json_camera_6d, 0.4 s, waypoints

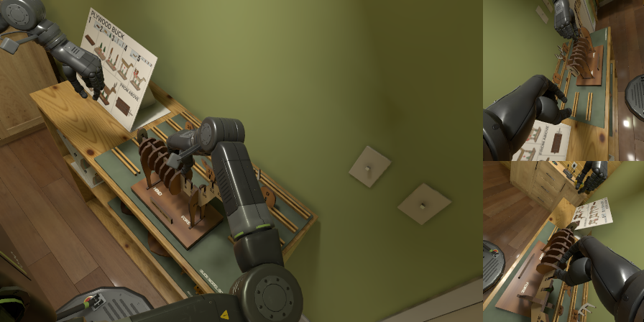R -157 14 755, -18 63 76, -70 -62 35, 5, tips 15 32 124, 15 61 126, 7 44 73, -10 41 65, -22 39 59. L -411 -179 796, -14 63 76, -98 -19 -3, 5, tips 15 -32 125, 16 -61 125, 6 -43 74, -10 -40 66, -22 -39 60. Base. Camera 1703, 14 -63 -76
{"right": {"position": [-0.157, 0.014, 0.755], "rotation": [-0.690, 0.468, -0.552, -0.701, -0.620, 0.352], "gripper": 0.005, "thumb": [0.015, 0.032, 0.124], "index": [0.015, 0.061, 0.126], "middle": [0.007, 0.044, 0.073], "ring": [-0.010, 0.041, 0.065], "little": [-0.022, 0.039, 0.059]}, "left": {"position": [-0.411, -0.179, 0.796], "rotation": [-0.123, 0.750, -0.650, -0.982, -0.187, -0.030], "gripper": 0.005, "thumb": [0.015, -0.032, 0.125], "index": [0.016, -0.061, 0.125], "middle": [0.006, -0.043, 0.074], "ring": [-0.010, -0.040, 0.066], "little": [-0.022, -0.039, 0.060]}, "base": [0.000, 0.000, 0.000]}

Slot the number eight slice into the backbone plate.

{"right": {"position": [-0.109, 0.077, 0.636], "rotation": [-0.826, 0.330, -0.457, -0.538, -0.702, 0.465], "gripper": 0.006, "thumb": [0.015, 0.033, 0.124], "index": [0.015, 0.062, 0.126], "middle": [0.007, 0.044, 0.073], "ring": [-0.010, 0.040, 0.066], "little": [-0.022, 0.039, 0.059]}, "left": {"position": [-0.285, -0.159, 0.861], "rotation": [0.233, 0.769, -0.596, -0.962, 0.091, -0.258], "gripper": 0.004, "thumb": [0.016, -0.032, 0.125], "index": [0.016, -0.060, 0.125], "middle": [0.006, -0.043, 0.074], "ring": [-0.010, -0.040, 0.066], "little": [-0.021, -0.039, 0.060]}, "base": [0.000, 0.000, 0.000]}
